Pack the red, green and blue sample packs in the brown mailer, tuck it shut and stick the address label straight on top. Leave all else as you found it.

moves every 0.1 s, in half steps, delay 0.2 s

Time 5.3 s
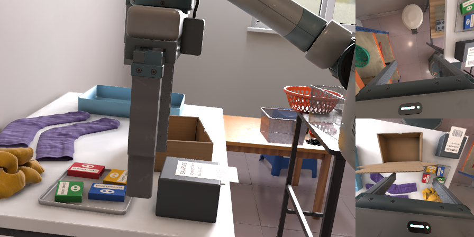C515 R479534493501600500492500400128e527479562 L495547365500600500508500600128e568496326

R502498502 L502498502
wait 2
Re496500499 Le496496501
R502500502
Re494496501 Le498490498
hold
Re494490503 Le498486498
Re494490503 Le498484498
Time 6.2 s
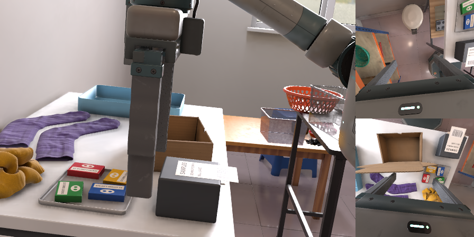C515 R479534493501600500492500400128e527478562 L495547365500600500508500600128e569494325

Re492486503 L502498502e498480498
Re492486503 Le498480498
Re490484504 Le497478496
Re490484504 Le495476497
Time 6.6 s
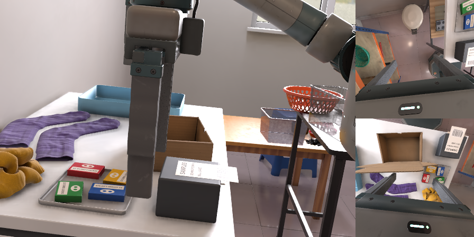C515 R479534493500600500492500400128e526476563 L495547365500600500508500600128e569492325

Re491482505 Le495474497
Re490482504 Le495474497
Re490480504 Le497470496
Re490478504 Le495468497
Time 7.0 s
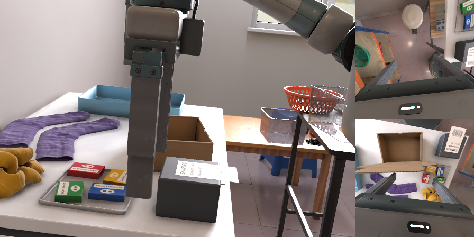C515 R479534493501600500492500400128e525473564 L495547365500600500508500600128e569489324

Re490478504 Le496466499
R502500502e490478504 Le496466499
Re490480504 L503500504e494466499
Re490478504 Le494466499
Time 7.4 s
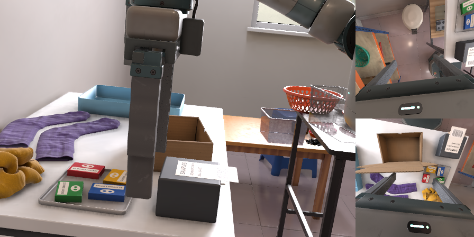C515 R479534493501600500492500400128e523468565 L495547365500600500507500600128e569482323

Re488478502 Le494466499
Re490476502 Le494462499
Re490478502 Le494462499
Re490478502 Le492462501
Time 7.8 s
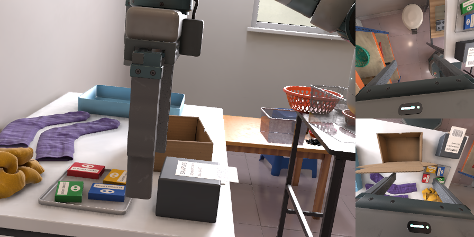C515 R479534493501600500492500400128e522464566 L495547365501600500507500600128e568476323

Re490480502 Le492462501
Re490478500 Le490462502
Re490478500 Le490460502
Re490476500 Le488458502
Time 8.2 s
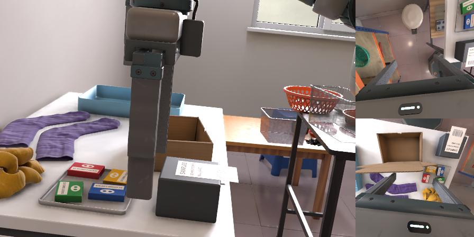C515 R479534493501600500492500400128e521460567 L495548365500600500507500600128e568470322

Re492476499 Le488456504
Re491478497 Le488458504
Re491480497 L502496502e486460504
Re491480497 Le486458504
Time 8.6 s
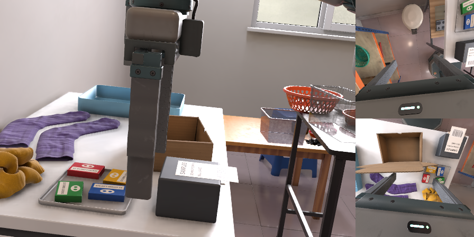C515 R479534493501600500492500400128e519455567 L495548365501600500507500600128e567463322

Re491478497 Le485456506
Re491478495 Le483456507
Re493478495 Le483456507
Re493480495 Le483460507
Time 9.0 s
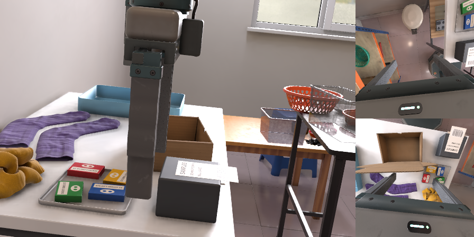C515 R479534493501600500492500400128e518451567 L495547365501600500507499600128e565456323

Re493480495 Le483460507
Re493480495 Le481460509
R502496502e493480495 Le479460509
Re495482495 Le479460509
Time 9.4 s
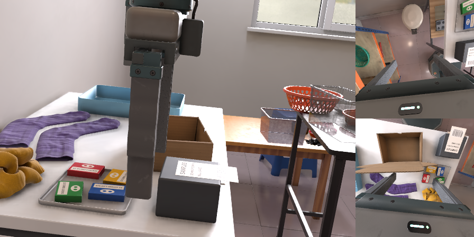C515 R479535493501600500492500400128e517447566 L495547365501600500507500600128e563449323

Re495484495 Le481466509
Re495486495 L502496502e483470509
Re497490494 Le483474509
Re497490494 Le485478508
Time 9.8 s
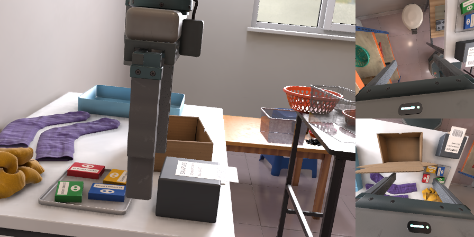C515 R479534493501600500492500400128e516444566 L495547365501600500507500600128e560443325

Re497492494 Le485480508
Re497492494 Le489484506
R502496502e497494494 Le489486506
hold
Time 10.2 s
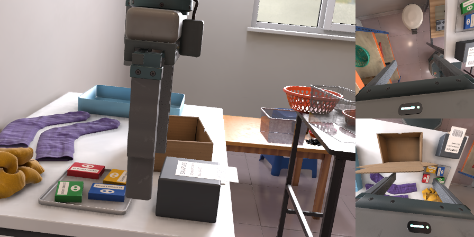C515 R479534493501600500492500400128e516441565 L495547365500600500507500600128e559439325

Re497498496 Le491492505
L502494502
hold
hold
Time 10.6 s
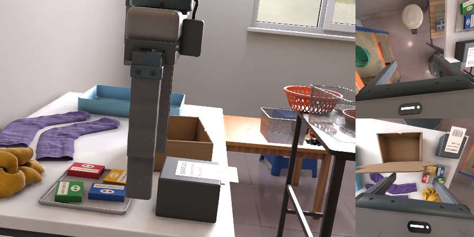C515 R479534493501600500492500400128e516441565 L495547365500600500507500600128e558438325

hold
R483494523500506500460 L492504530500500500460e476508514
R462490544500516500460 L481510560500500500460e455526525
R445490575500528500460 L468518594500502500460e435542538
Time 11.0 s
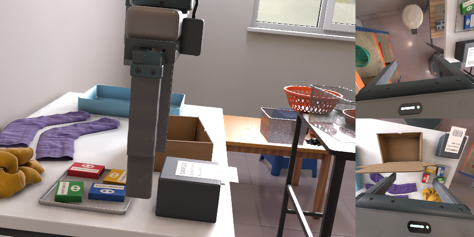C515 R479534493501600500492500400128e516441565 L495547365500600500507500600122e558438326

R442490596498538500465 L461522613500502500471e421542553
R458496608500544500500 L459526624e408534569
R476496607500546502500 L457526628
R490494603500546502500 L457524628500500502500
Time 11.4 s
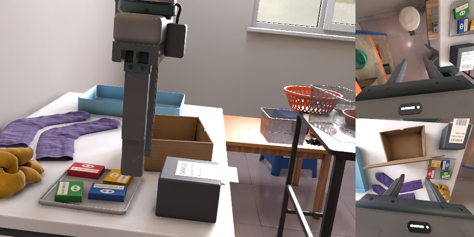C515 R471533502501600500479500402060e517440570 L490550377501600500508500600059e549443331

R496496602500546502500 L457526626
R496496602500548500500 L457526626
R496498604500548500500 L455526626500502502500e415520606
R494498604500548500500 L455526628
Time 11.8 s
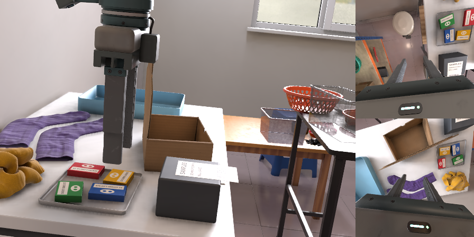C515 R467533522500600500450500413059e523440584 L481556401501600500508500600059e530448348

R494498604500548500500 L455524626
R496498604500548500500 L457526628
R498496602500548500500 L457526626
R505498596500546500500 L457526626500502502500e446534624
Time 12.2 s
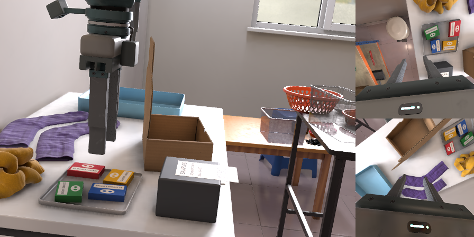C515 R465533539500600499428500431059e528440594 L472561422501600500509500600059e517452366

R514500593500546500500e533498543 L457528624e452536631
R532504586502546500500 L461534624
R545506582502548500500 L464540623
R562512573502548500500 L474552619
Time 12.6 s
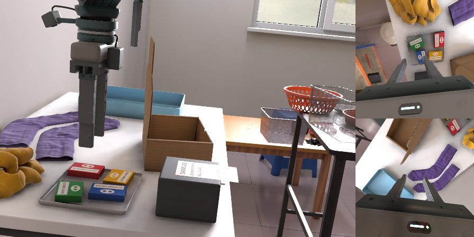C515 R465533556500600499412500453059e534439603 L464566443501600500510500600059e509458386

R573514568500546500500 L481562612
R571512554500540500500 L488562593e496560616
R559508541500532500500 L493552572e501550595
R536504523500520500500 L496532541
